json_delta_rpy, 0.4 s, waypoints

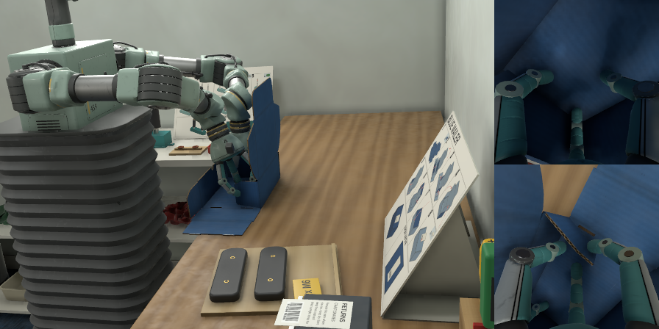R 509 -45 47, 38 -14 -92, -92 3 -39, 34, tips 0 -25 146, 23 12 146, -21 12 146. L 472 106 18, 0 1 -100, -20 -98 -1, 74, tips 0 45 147, 38 -23 147, -40 -23 147. Base. Camera 920 -1463 583, -26 92 -30, 97 24 -9

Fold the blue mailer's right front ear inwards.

{"right": {"position": {"x": 0.2, "y": 0.1, "z": -0.6}, "rotation": {"roll": 0.1, "pitch": 0.1, "yaw": 0.1}, "grip": 0.32, "thumb": {"thumb_x": 0.0, "thumb_y": -5.3, "thumb_z": 0.6}, "index": {"index_x": 4.2, "index_y": 3.7, "index_z": 1.0}, "middle": {"middle_x": -5.6, "middle_y": 3.4, "middle_z": 0.8}}, "left": {"position": {"x": -0.9, "y": 0.6, "z": -9.5}, "rotation": {"roll": -0.2, "pitch": 0.3, "yaw": -0.1}, "thumb": {"thumb_x": 0.0, "thumb_y": 1.2, "thumb_z": -0.2}, "index": {"index_x": 0.5, "index_y": 0.7, "index_z": 0.6}, "middle": {"middle_x": 3.0, "middle_y": 1.0, "middle_z": 1.0}}, "base": {"forward": 0.1, "left": -0.1, "turn_left": 0.0}}
